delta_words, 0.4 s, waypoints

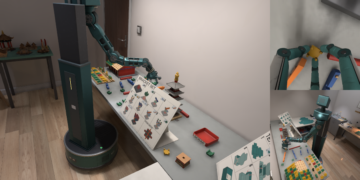R 179 695 1440, 0 100 0, -98 0 -20, 32, tips 0 -23 152, 21 12 152, -22 13 152. Base. Camera 729, 2 45 89, 100 -5 0

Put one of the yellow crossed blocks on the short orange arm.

R right 75 up 121 near 62 ccw 5 close 14t500502499i494497498m505496498
